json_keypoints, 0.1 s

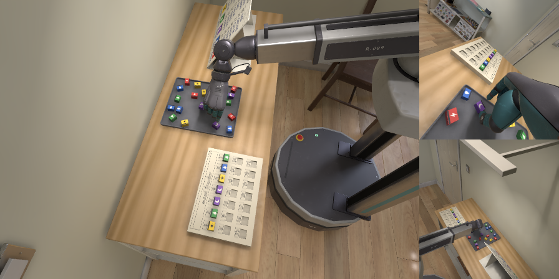R 624 244 72, 1 1 -100, -9 100 1, 13, tips 15 25 122, 15 69 123, 6 36 87, -9 31 78, -18 32 70. Base. Camera 496 779 855, 14 -47 -87, -95 -31 1
{"arm": {"points": [623.2, 243.0, 191.7, 625.3, 227.9, 71.5, 622.5, 260.4, 71.8], "thumb": [14.9, 25.1, 121.7], "index": [14.8, 69.5, 122.9], "middle": [6.2, 36.1, 86.8], "ring": [-8.7, 31.5, 78.4], "little": [-18.2, 32.4, 70.4]}, "base": [0.0, 0.0, 0.000]}

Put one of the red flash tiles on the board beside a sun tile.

{"arm": {"points": [632.2, 226.3, 191.5, 636.1, 210.9, 71.4, 627.8, 242.9, 71.5], "thumb": [15.0, 25.5, 121.4], "index": [14.6, 69.7, 122.9], "middle": [6.7, 36.2, 86.5], "ring": [-8.6, 31.2, 78.7], "little": [-18.3, 32.9, 71.1]}}
